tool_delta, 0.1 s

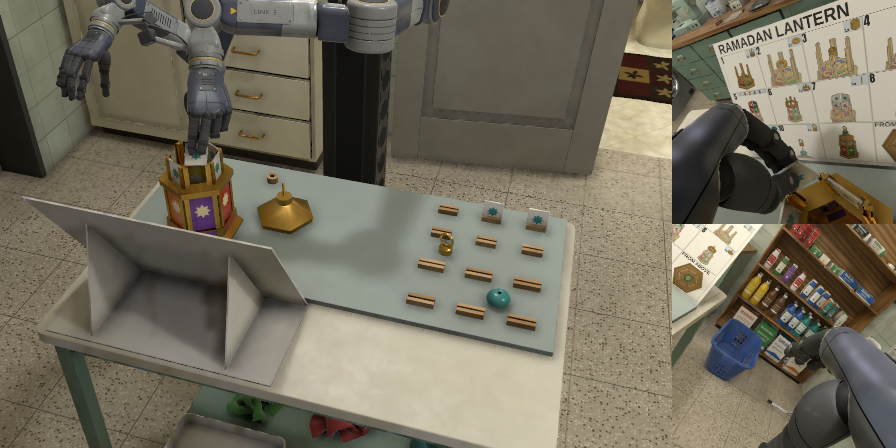R -532 809 1460, -11 90 -41, -23 -43 -87, 96, tips 15 -12 123, 21 106 124, 4 106 125, -13 107 122, -28 104 102. L -250 742 1144, -15 98 -14, -27 9 96, 0, tips 15 -42 123, 23 -53 126, 7 -53 125, -10 -43 56, -22 -42 51. Base. Camera 1813, 0 63 78, 100 -1 0

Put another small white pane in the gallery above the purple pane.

R500500500 L497500502500500500501t509456469i494526486m497524484r500500500l500500500 B500500500
